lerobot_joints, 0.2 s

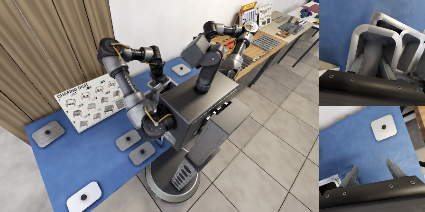R joints 145 66 -132 130 -78 5 -21, 436 -441 301, 30 -5 -95, -17 -98 0, 80. L joints 114 0 -101 115 -55 7 -51, 392 -77 258, 5 -29 -96, -98 -17 0, 46. Torso joints 743. Base. Camera -166 466 987, 44 -44 -78, -64 -76 7
{"right_j1.pos": 144.6, "right_j2.pos": 66.2, "right_j3.pos": -131.6, "right_j4.pos": 130.0, "right_j5.pos": -78.2, "right_j6.pos": 4.6, "right_j7.pos": -21.4, "right_grip.pos": 73, "left_j1.pos": 114.2, "left_j2.pos": -0.1, "left_j3.pos": -101.2, "left_j4.pos": 115.4, "left_j5.pos": -55.4, "left_j6.pos": 6.7, "left_j7.pos": -50.8, "left_grip.pos": 42, "t1.pos": 743.4, "forward.pos": 0.0, "left.pos": 0.0, "turn_left.pos": 0.0}

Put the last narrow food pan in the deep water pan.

{"right_j1.pos": 144.6, "right_j2.pos": 66.0, "right_j3.pos": -131.6, "right_j4.pos": 130.1, "right_j5.pos": -78.2, "right_j6.pos": 4.7, "right_j7.pos": -21.2, "right_grip.pos": 73, "left_j1.pos": 114.4, "left_j2.pos": -4.6, "left_j3.pos": -101.1, "left_j4.pos": 110.9, "left_j5.pos": -53.1, "left_j6.pos": 9.5, "left_j7.pos": -58.6, "left_grip.pos": 56, "t1.pos": 743.1, "forward.pos": 0.1, "left.pos": 0.0, "turn_left.pos": 0.0}
